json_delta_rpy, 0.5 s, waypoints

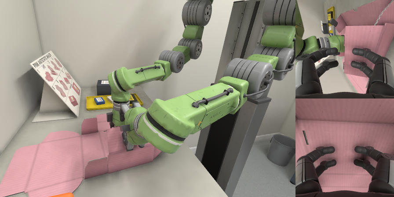R 529 -12 0, 1 1 -100, 0 100 1, 44, tips 19 -29 130, 18 30 130, -18 30 130, -18 -29 130. L 536 83 133, -5 -85 -53, 3 52 -85, 31, tips 18 24 130, 18 -23 130, -18 -23 130, -18 24 130. Base. Camera 692 487 410, -44 -81 -39, -89 45 7

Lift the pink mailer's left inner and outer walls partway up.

{"right": {"position": {"x": -5.6, "y": -1.2, "z": -16.4}, "rotation": {"roll": -0.3, "pitch": 0.6, "yaw": 0.0}, "grip": 0.41, "thumb": {"thumb_x": 0.2, "thumb_y": -1.4, "thumb_z": 1.6}, "index": {"index_x": 0.0, "index_y": 6.5, "index_z": 4.7}, "middle": {"middle_x": 0.0, "middle_y": 1.5, "middle_z": 1.6}, "ring": {"ring_x": 0.0, "ring_y": -2.0, "ring_z": 3.0}}, "left": {"position": {"x": 10.5, "y": 103.8, "z": 6.6}, "rotation": {"roll": 5.1, "pitch": -4.5, "yaw": 5.5}, "grip": 0.27, "thumb": {"thumb_x": 0.0, "thumb_y": 0.4, "thumb_z": 0.5}, "index": {"index_x": 0.0, "index_y": -0.9, "index_z": 0.1}, "middle": {"middle_x": 0.0, "middle_y": -0.8, "middle_z": 0.3}, "ring": {"ring_x": 0.0, "ring_y": 0.9, "ring_z": 0.5}}, "base": {"forward": 0.1, "left": 0.0, "turn_left": 0.0}}
